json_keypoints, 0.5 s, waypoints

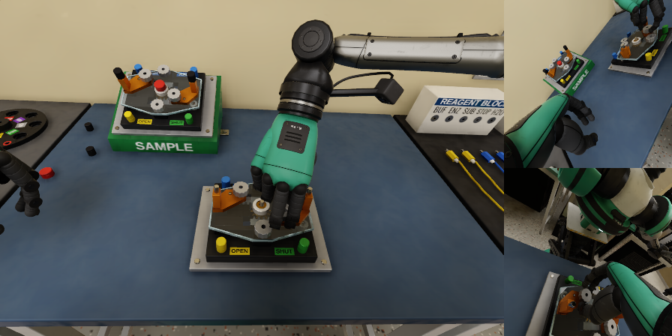R 380 -152 81, -2 2 -100, -84 54 3, 27, tips 15 26 124, 24 68 125, 6 68 125, -10 42 56, -22 41 51. L 428 204 110, 0 0 -100, -77 64 0, 21, tips 15 -28 125, 24 -65 126, 6 -64 126, -10 -40 66, -22 -39 60. Base. Head -16 32. Camera 175 -25 380, 69 -23 -68, -26 -96 5
{"right": {"points": [382.3, -154.4, 201.1, 399.4, -164.9, 80.5, 360.0, -139.3, 81.8], "thumb": [15.0, 26.3, 124.2], "index": [24.0, 68.1, 125.4], "middle": [6.0, 68.5, 125.1], "ring": [-10.1, 42.2, 55.9], "little": [-21.9, 41.4, 50.6]}, "left": {"points": [428.1, 203.6, 229.6, 411.9, 217.1, 109.6, 443.6, 190.8, 109.5], "thumb": [14.6, -28.4, 124.6], "index": [24.0, -64.6, 125.7], "middle": [6.2, -64.5, 125.6], "ring": [-10.1, -40.0, 66.2], "little": [-21.6, -38.8, 59.6]}, "base": [0.0, 0.0, 0.000], "head": [-0.273, 0.557]}

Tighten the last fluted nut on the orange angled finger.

{"right": {"points": [383.9, -148.7, 201.3, 400.0, -135.8, 80.5, 360.3, -165.8, 82.2], "thumb": [15.2, 25.8, 124.2], "index": [24.0, 68.7, 125.4], "middle": [6.0, 68.9, 125.1], "ring": [-10.0, 40.5, 64.6], "little": [-20.6, 38.7, 58.4]}, "left": {"points": [428.5, 204.2, 229.1, 412.2, 217.7, 109.2, 444.0, 191.3, 109.0], "thumb": [14.7, -27.8, 124.5], "ring": [-10.2, -40.2, 65.6], "little": [-21.3, -38.8, 59.7]}, "base": [0.0, -0.2, -0.001], "head": [-0.275, 0.556]}
